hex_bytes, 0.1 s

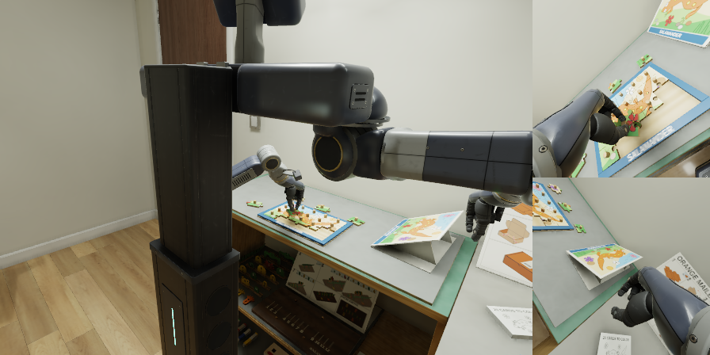R 517 328 613, 1 100 3, 30 -4 95, 12, tips 15 28 125, 15 66 126, 6 44 74, -10 40 66, -21 39 60. L 120 435 950, 4 100 2, -75 5 -66, 0, tips 15 -37 124, 16 -58 125, 7 -45 62, -10 -43 56, -22 -42 51. Base. Camera 518, 1 32 95, 100 -4 0

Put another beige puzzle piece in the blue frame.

800800800800800800E0680080080080080080080080080080080080080080080076C80D7F98027F2666FFF800800800800800800800800800800800800800800800800800800
